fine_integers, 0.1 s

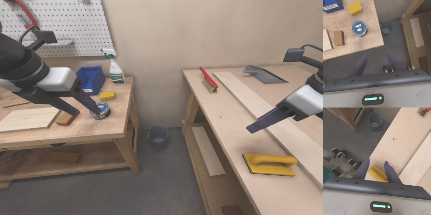R 367 -315 1090, 20 6 -98, 51 -86 5, 56. L 406 259 1112, 31 0 -95, 0 -100 0, 74. Base. Head 0 44. Camera 152 0 1373, 72 0 -69, 0 -100 0
36741,-31510,109013,-30021,-8332,-3382,5619,40607,25922,111236,31003,23,4876,7361,0,0,0,-7,7672

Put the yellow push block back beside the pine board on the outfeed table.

34714,-34287,107783,-28676,-12596,-2382,5619,40609,25923,111233,31012,27,4879,7361,-17,0,1,9,7669
